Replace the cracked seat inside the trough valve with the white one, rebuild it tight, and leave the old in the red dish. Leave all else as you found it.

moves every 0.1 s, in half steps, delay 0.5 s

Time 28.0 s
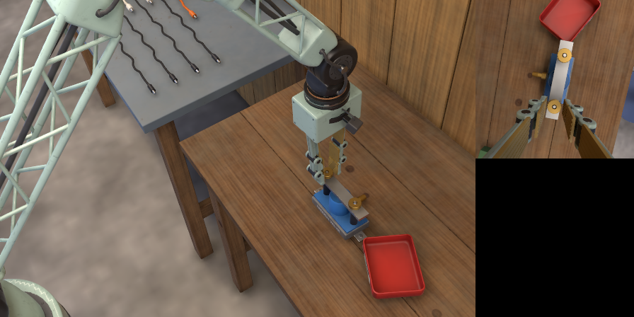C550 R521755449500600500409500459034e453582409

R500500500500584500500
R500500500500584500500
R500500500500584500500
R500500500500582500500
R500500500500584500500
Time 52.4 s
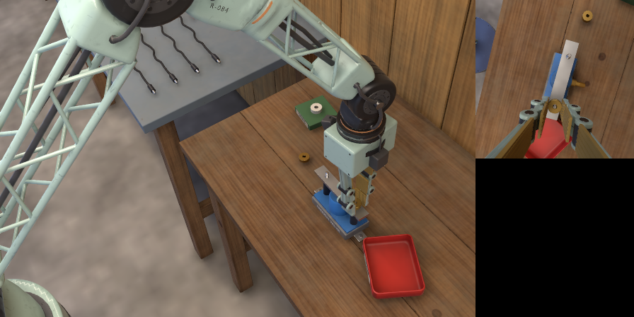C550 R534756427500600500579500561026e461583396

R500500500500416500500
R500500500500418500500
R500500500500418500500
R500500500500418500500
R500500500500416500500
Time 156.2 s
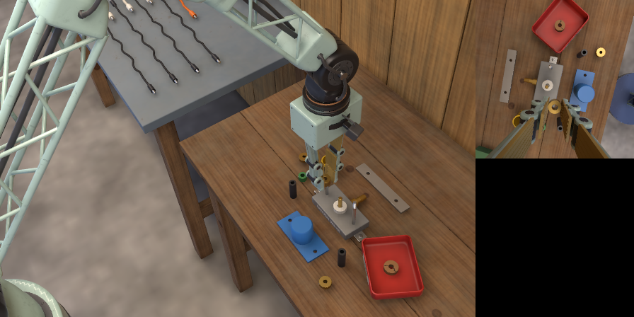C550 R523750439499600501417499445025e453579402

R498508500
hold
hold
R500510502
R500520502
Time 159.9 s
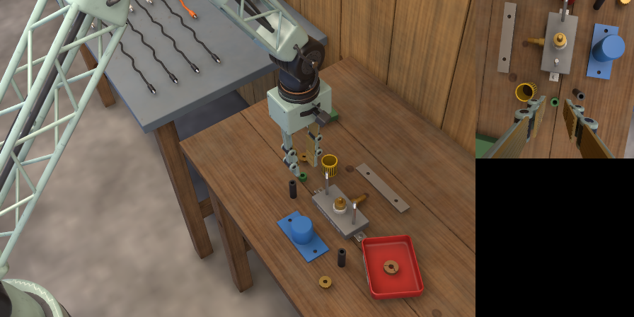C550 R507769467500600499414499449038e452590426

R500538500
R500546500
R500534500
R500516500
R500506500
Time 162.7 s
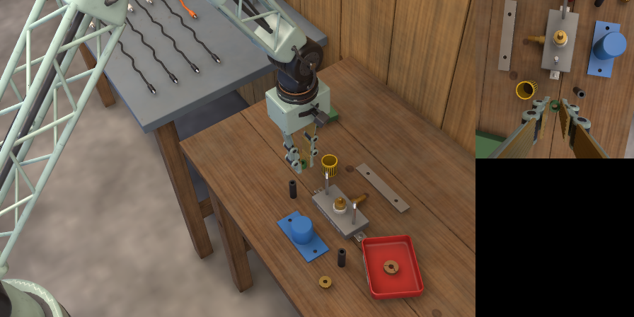C550 R508760466501600501414501448020e447584421

R556502417
R545524432
R532548454
R517558475
R506552492
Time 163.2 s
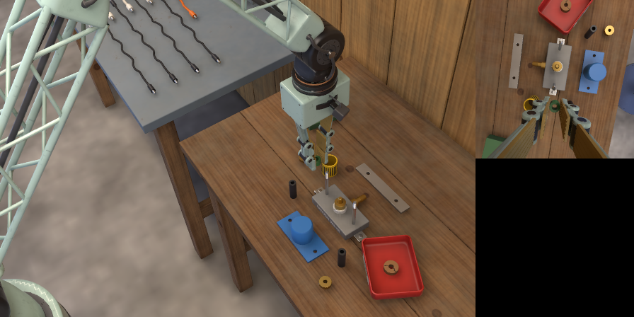C550 R519749451499600501414500448020e450579407

R500532500
hold
hold
hold
hold
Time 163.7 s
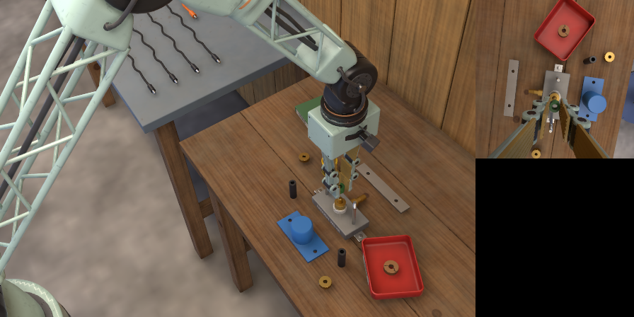C550 R527759438499600500414499449020e459585403

R500508500
R500514500
R502520500
R500518500
R500518500
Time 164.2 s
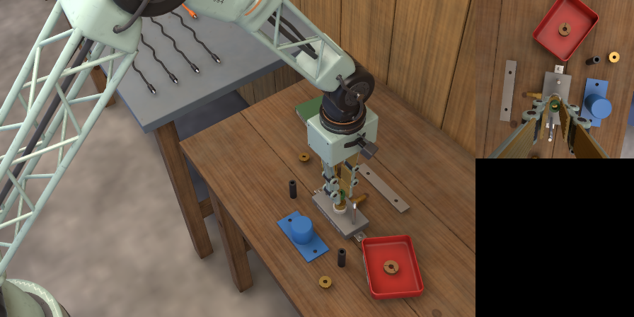C550 R527761438500600500414500448020e460586404

R500518500
R500512500
hold
hold
R500500500500500500535
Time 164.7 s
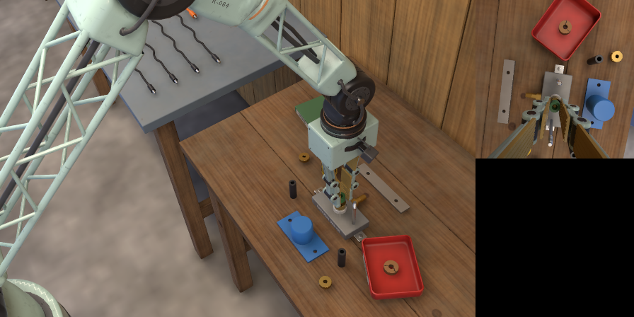C550 R527765438500600500414500449020e462588405

hold
hold
hold
hold
hold
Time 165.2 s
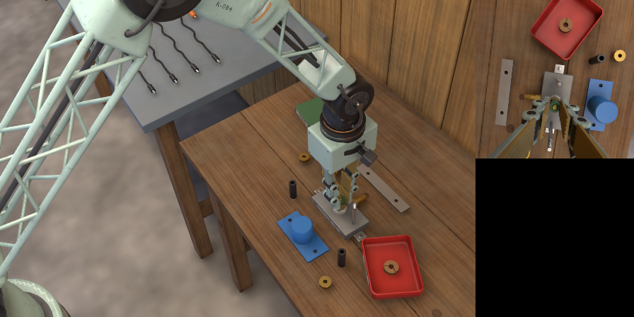C550 R527767438500600500414500448020e463589406

hold
hold
R500490500
R500472500
R500450504
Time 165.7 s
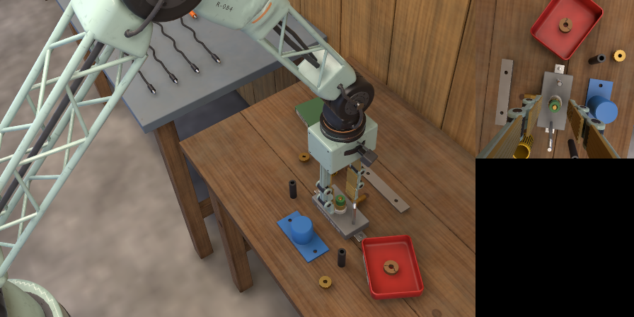C550 R527767438500600500414500449056e463589406

R500432508
R497430524
R494444550
R496466578
R495486596
R493506602
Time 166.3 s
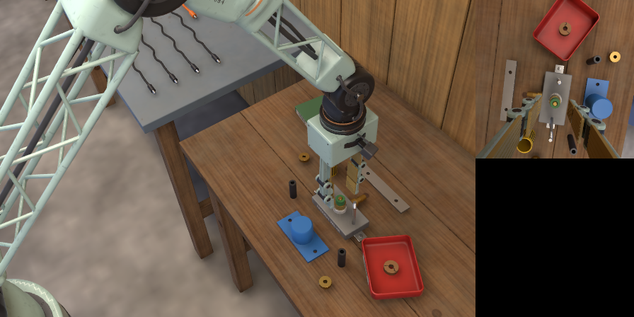C550 R527757439500600500414500448056e458584404

R493524602
R494540584
R497558558
R497564530
R501556512
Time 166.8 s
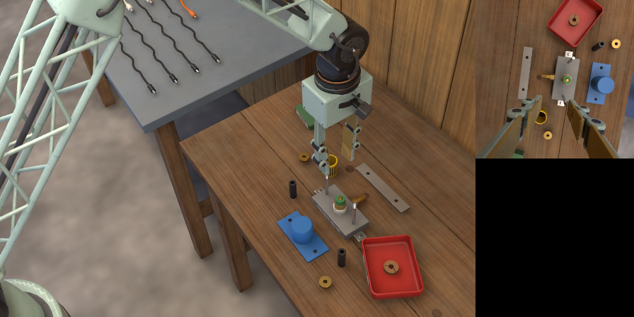C550 R526750461500600499414499449056e453584413

R500534502
R500514498
hold
hold
hold
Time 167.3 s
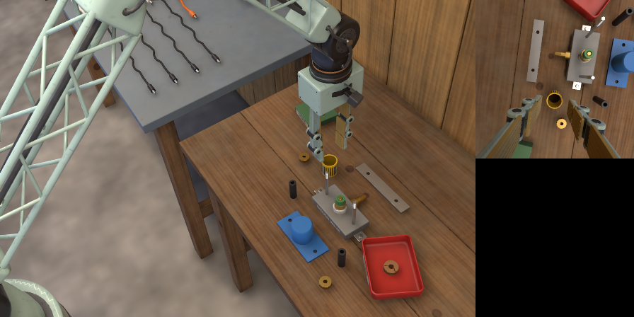C550 R525763472500600499414499449056e457594424

R500514500
R502528500
R502540500
R500538500
R500532500
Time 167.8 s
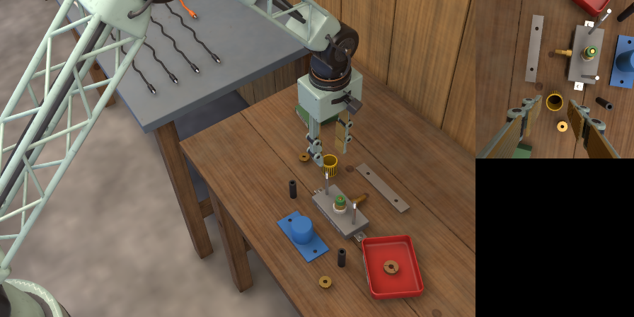C550 R525764471500600500414500449056e458595424

R500522500
R500512500
hold
hold
R500500500500500500475
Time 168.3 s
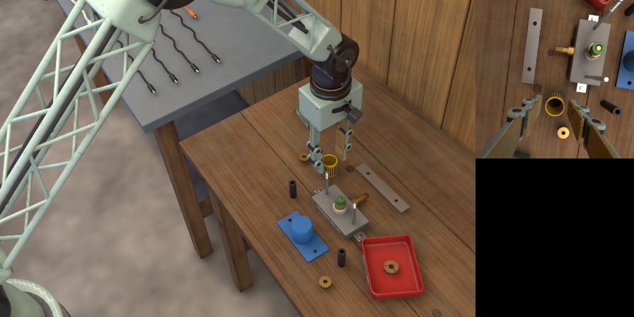C550 R525773471500600500414500449056e461600426

hold
hold
hold
hold
hold
R500496500
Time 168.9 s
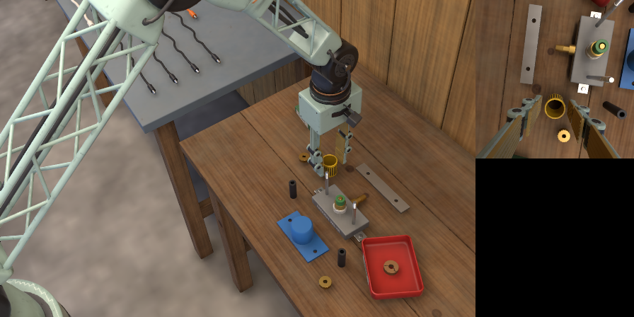C550 R525774471500600500414500449049e462600427

R500482500
R500460500
R500434500
R500416498
R499410486
R503418470
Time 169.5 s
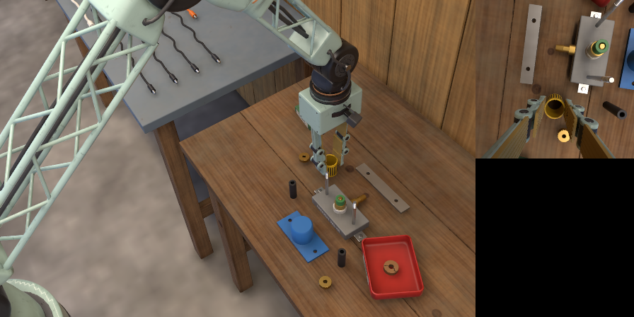C550 R525773471500600500414500449038e461600426

R505434442
R506448420
R507462404
R507474402
R506492408
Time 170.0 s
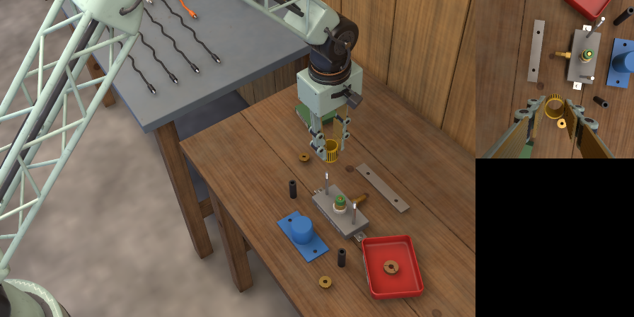C550 R525753469501600500414501448038e453588419

R504512422
R503540446
R503558470
R502558490
R500542498
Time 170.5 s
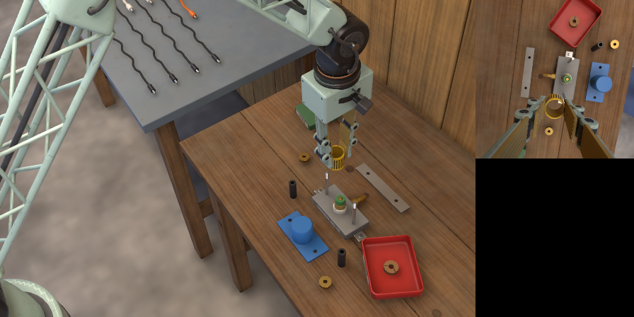C550 R527744445500600502414501449038e451578404

R500522500
hold
hold
hold
hold
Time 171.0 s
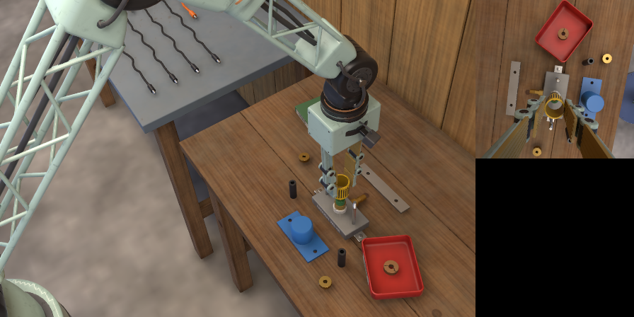C550 R527755438499600500414499448038e457583403

R500508502
R500516502
R500524500
R500526500
R500536500
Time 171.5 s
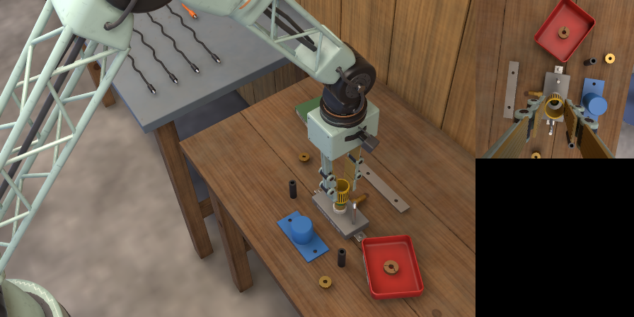C550 R527756438500600500414500448038e457583403

R500544500
R500540500
R500526500
R500512500
hold
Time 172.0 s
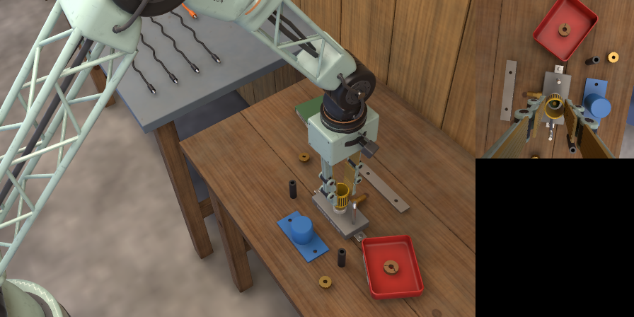C550 R527764438500600500414500449038e461587405

hold
R500500500
hold
hold
hold
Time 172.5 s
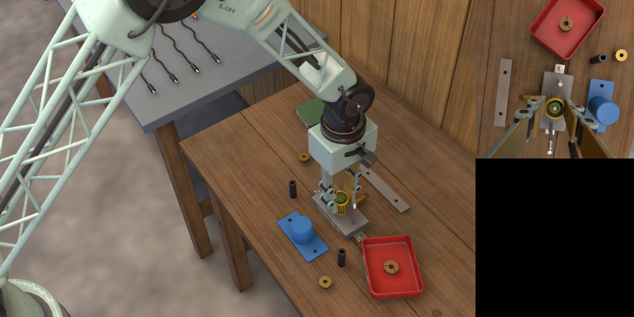C550 R527768438500600500414500449038e464590406

R500500500500500500529
hold
hold
hold
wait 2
R500492500
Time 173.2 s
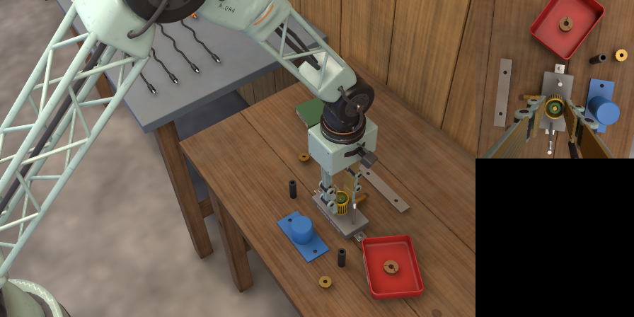C550 R527768438500600500414500449039e463590406

R500474500
R496454498
R484442491
R465448480
R440468465
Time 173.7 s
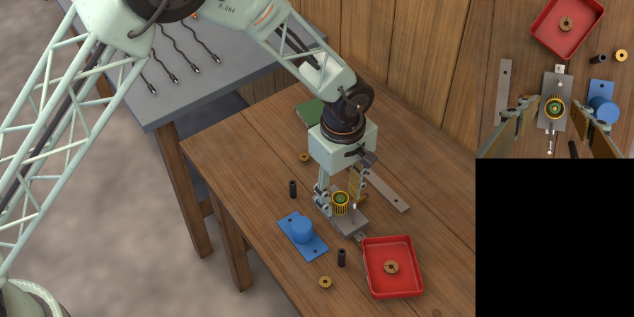C550 R527768438500600500414500449068e463589406

R420494454
R412512450
R422520456
R448526468
R473526483
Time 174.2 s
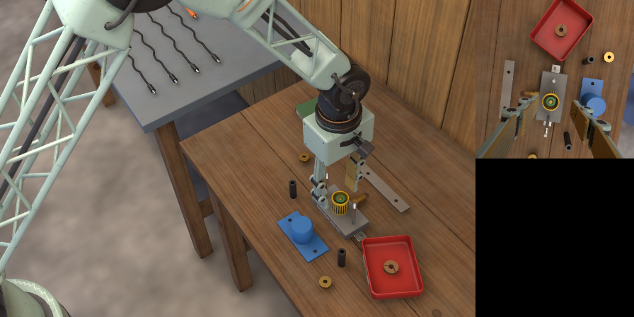C550 R520756434501600500414501449068e454579401

R490516492
hold
hold
hold
R500516500
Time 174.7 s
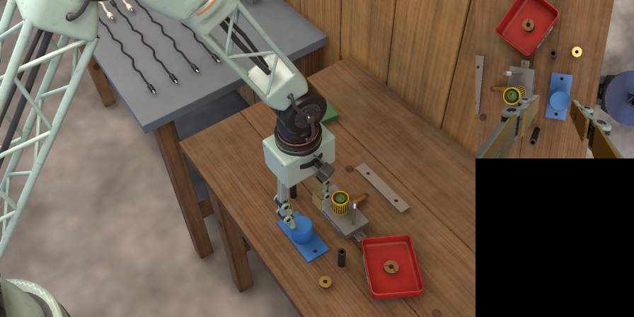C550 R504760424501600501414502449068e449574398

R500532500
R502546500
R502546500
R500538500
R500526500
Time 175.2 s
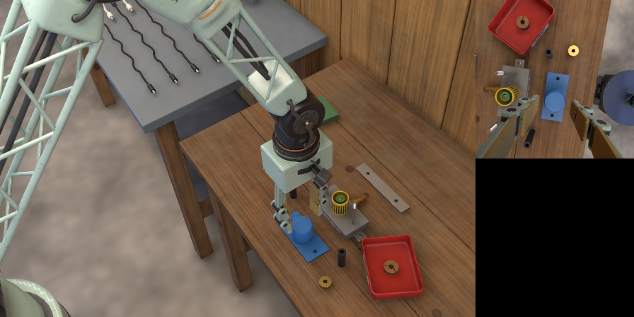C550 R504762424500600500414500449068e451576398

hold
R500504500
hold
hold
R500500500500500500474
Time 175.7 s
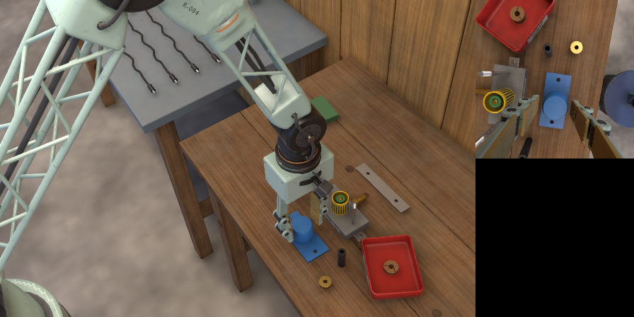C550 R504773424500600500414500449068e457582401

hold
hold
hold
hold
hold
hold
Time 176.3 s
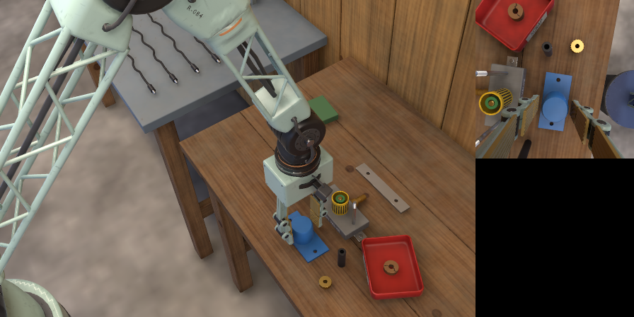C550 R504773424500600500414500449068e458582402

hold
R500496500
R500478500
R500456500
R502428500
R508410504
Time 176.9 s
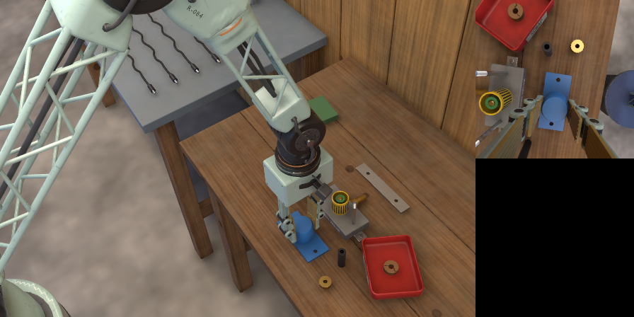C550 R504773424500600500414500449051e458582402

R527404517
R549414530
R572430543
R580444546
R576462546
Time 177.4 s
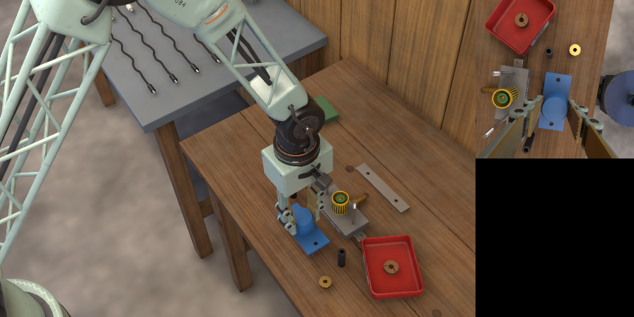C550 R505757424501600500414501449050e449574397

R564480539
R543502526
R523522515
R508520506
R502508502
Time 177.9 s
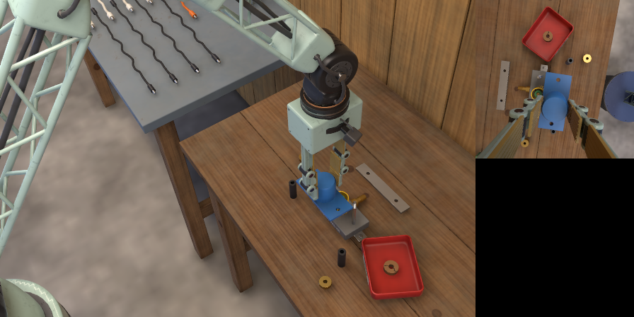C550 R521742434498600499414498449050e448573398

hold
hold
hold
hold
R500508502
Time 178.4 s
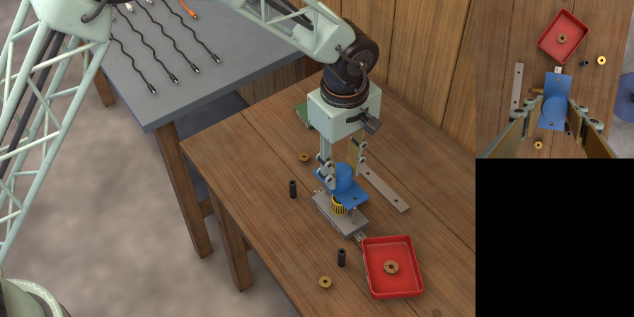C550 R527744438500600500414500449050e452577400

R500518502
R500532502
R500540500
R500552500
R500560500
R500568500
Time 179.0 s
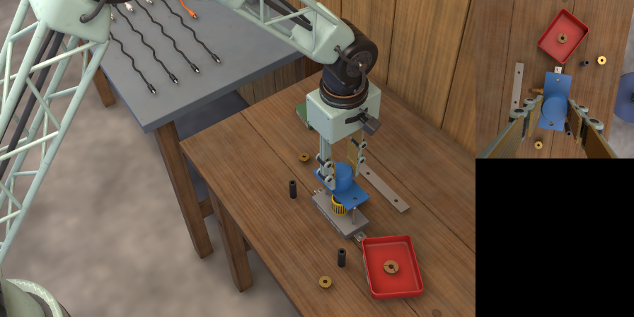C550 R527745438500600500414500449050e452578401

R500564500
R500550500
R500532500
R498514500
R500504500
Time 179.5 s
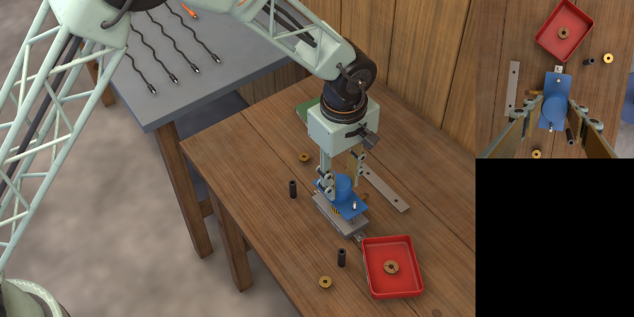C550 R527758438499600500414499449050e459585404

hold
hold
R500502500500500500510
hold
hold
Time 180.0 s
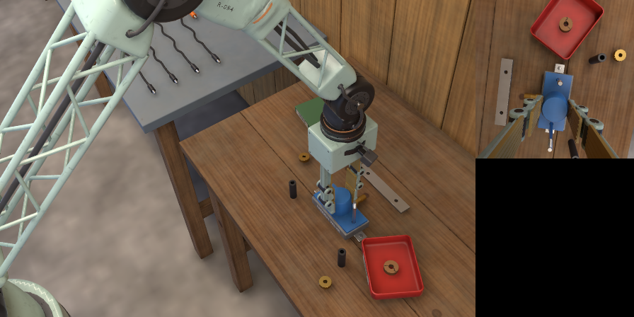C550 R527767438500600500414500449051e463589406

hold
R500488500
R500472500
R498450500
R498432502
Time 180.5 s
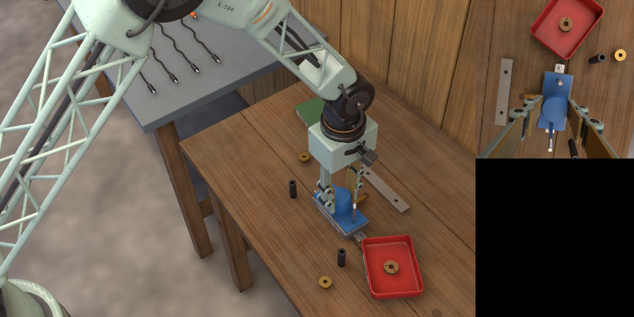C550 R527767438500600500414500449061e463589406

R486426509500500500500
R469434519
R445456533
R428476543
R418498550
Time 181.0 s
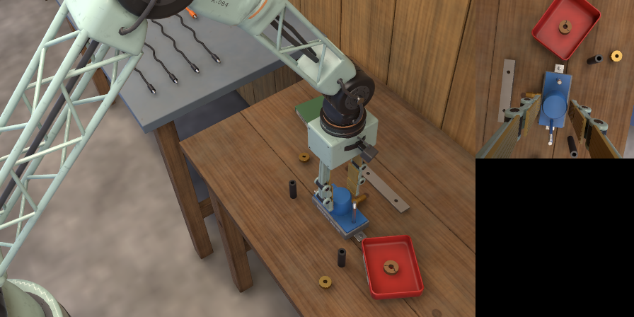C550 R527758438500600500414500449061e458584404

R416514552
R428532543
R447550531
R471558517
R488550507
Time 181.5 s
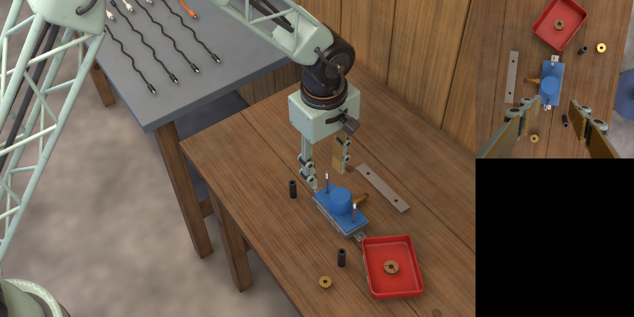C550 R515748446501600500414501449061e445575407

R498530502
hold
hold
R500498500
hold
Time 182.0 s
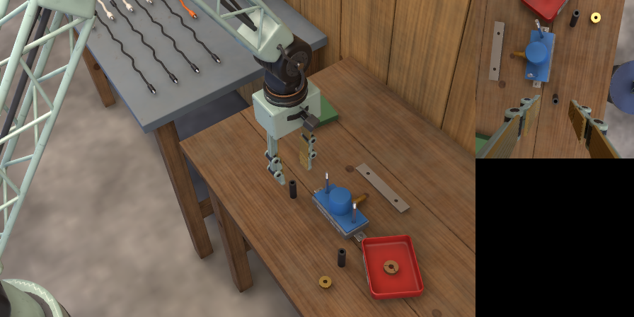C550 R501759454500600499414500449061e445578415

R500508500500500500473
R500522500
R500538500
R500546500
R500542500
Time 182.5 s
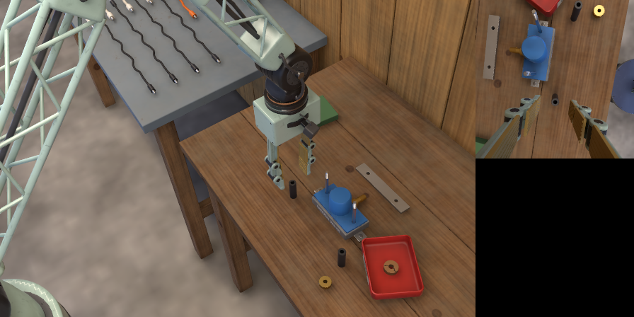C550 R501761454500600500414500449061e446579415

R500532500
R498518498
hold
R500500500
hold
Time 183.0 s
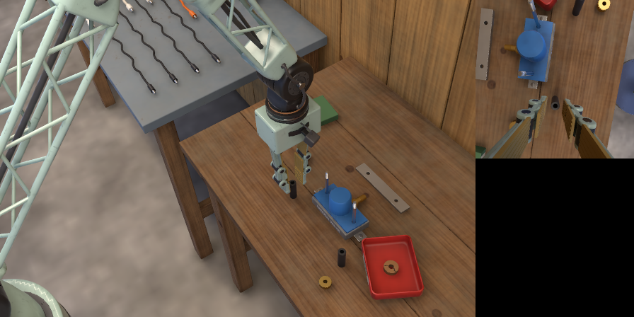C550 R501771454500600500414499449034e450585419

hold
R500500500500500500477
hold
hold
hold
hold
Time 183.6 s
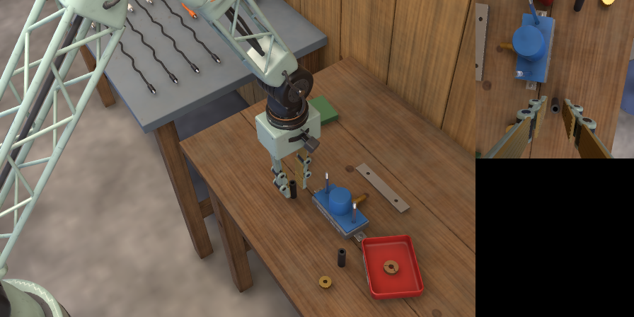C550 R501772454500600500414500449034e451586420

hold
R500490500
R500474500500500500492
R500452500
R500430500
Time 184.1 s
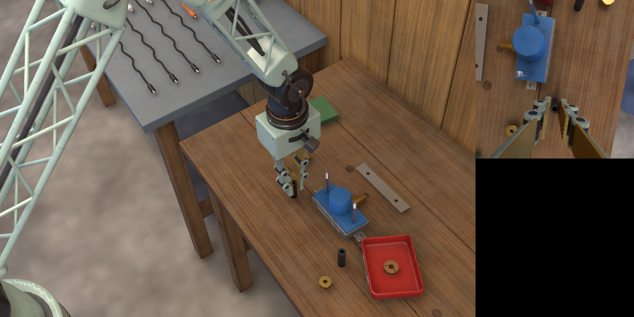C550 R501772454500600500414500449017e451586420

R508416498
R526412493
R547422488
R565436483
R573450483
R569464483
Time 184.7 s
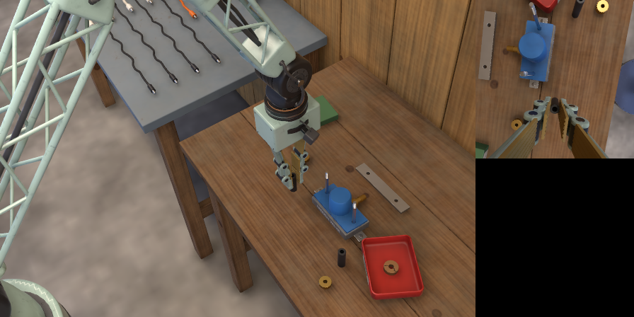C550 R501758454501600500414501449016e444578414

R551482486
R532502490
R518512495
hold
hold
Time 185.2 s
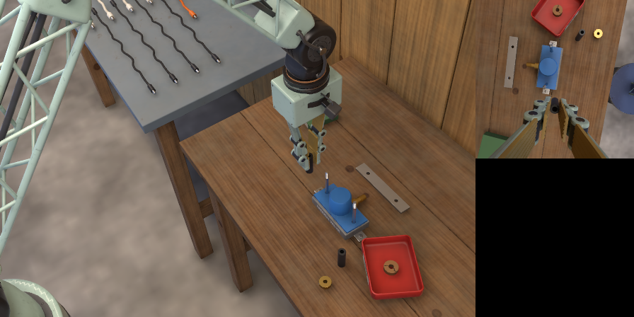C550 R515743451499600500414499449016e445575406

hold
R500510502
R500518502
R500530502
R500536500
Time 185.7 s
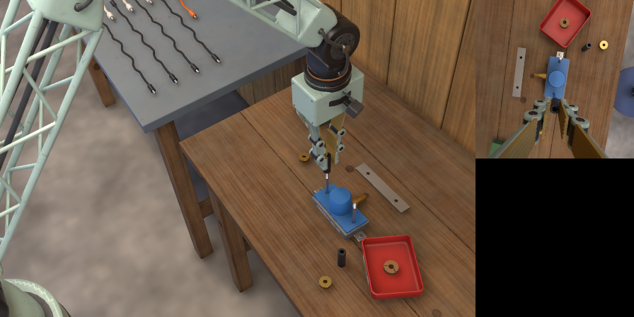C550 R521743449500600500414500449016e447576406

R500550500
R500560500
R500562500
R500560500
R500546500
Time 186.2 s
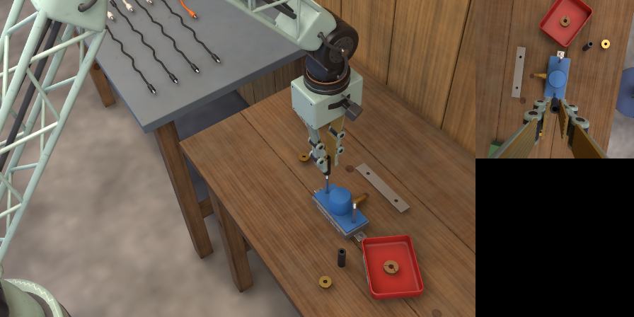C550 R521747449500600500414500449017e450579408

R500532500
R498514498
hold
hold
R500500500500500500517
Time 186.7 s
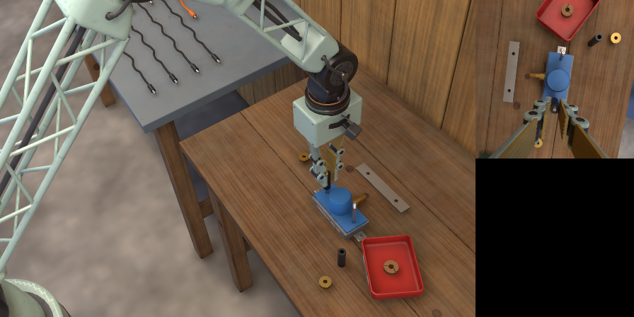C550 R521763449500600500414499449016e457587412

hold
hold
hold
hold
R500500500
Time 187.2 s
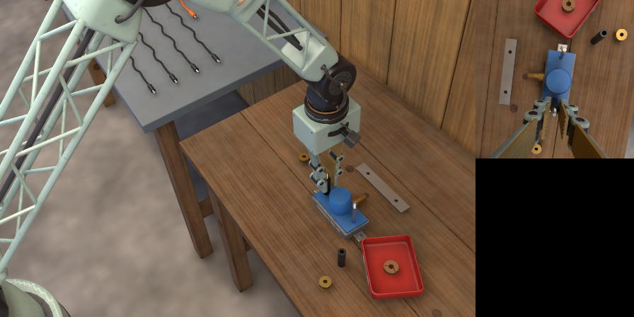C550 R521765449500600500414500449016e458587412

R500498500
R500482500
R500462500
R500438498
R502426492
R503432472
